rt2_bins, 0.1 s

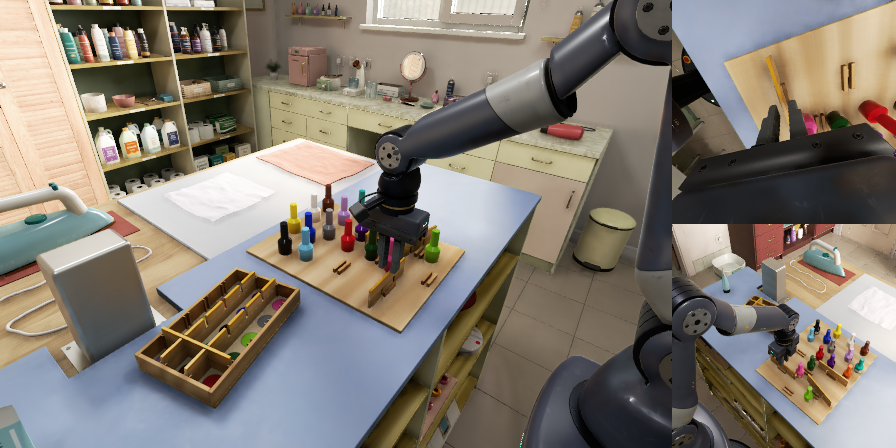R 476 -10 72, 0 0 -100, 100 4 0, 15. Base. Camera 205 499 492, 53 -68 -51, -78 -63 2

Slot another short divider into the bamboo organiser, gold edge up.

0 128 128 123 128 128 128 220 128 128 128
